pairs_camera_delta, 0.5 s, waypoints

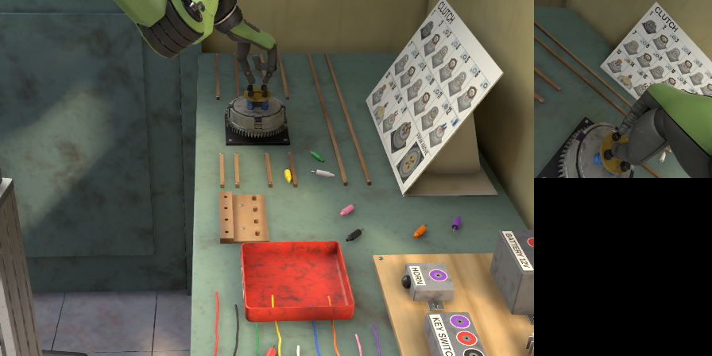R -18 -218 1667, 2 89 45, 99 -7 10, 5, tips 15 32 124, 16 62 125, 6 43 73, -10 40 65. Base. Camera 814, 3 -85 -53

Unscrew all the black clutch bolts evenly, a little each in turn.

position x=+12 y=+4 z=+1 rotation rx=+7.6 ry=+52.6 rz=+30.3 grip=+1 thumb thumb_x=+0 thumb_y=+0 thumb_z=+0 index index_x=+0 index_y=+0 index_z=+0 middle middle_x=+0 middle_y=+1 middle_z=+0 ring ring_x=+0 ring_y=+0 ring_z=+0 | base forward=+0 left=+0 turn_left=+0.0
